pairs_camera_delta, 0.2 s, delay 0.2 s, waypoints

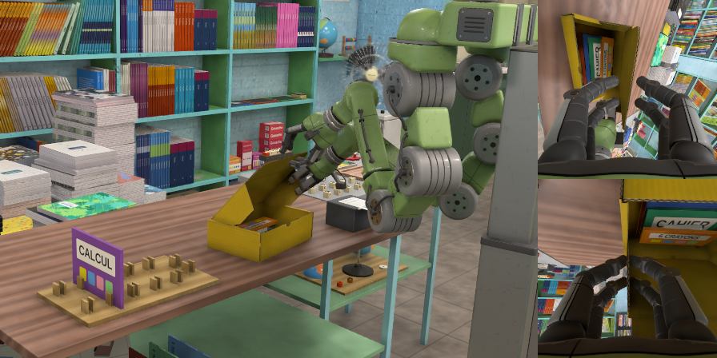R 81 20 2034, -62 54 58, -56 22 -80, 0, tips 18 -5 146, 18 8 146, -18 7 146, -18 -6 146. L 61 -65 1848, -63 51 58, -57 -82 10, 23, tips 18 20 147, 18 -20 147, -18 -20 147, -18 20 147. Base. Camera 675, 4 -97 -25

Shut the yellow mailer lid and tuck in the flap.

R: position x=+0 y=+0 z=+0 rotation rx=-0.5 ry=+0.4 rz=+0.1 thumb thumb_x=+0 thumb_y=+16 thumb_z=-9 index index_x=+0 index_y=-22 index_z=-12 middle middle_x=+0 middle_y=-22 middle_z=-12 ring ring_x=+0 ring_y=+24 ring_z=-13 | L: position x=+1 y=-12 z=+8 rotation rx=-3.2 ry=+3.1 rz=+3.5 grip=-1 thumb thumb_x=+0 thumb_y=+0 thumb_z=+0 index index_x=+0 index_y=+0 index_z=+0 middle middle_x=+0 middle_y=+0 middle_z=+0 ring ring_x=+0 ring_y=+0 ring_z=+0 | base forward=+0 left=+0 turn_left=+0.0
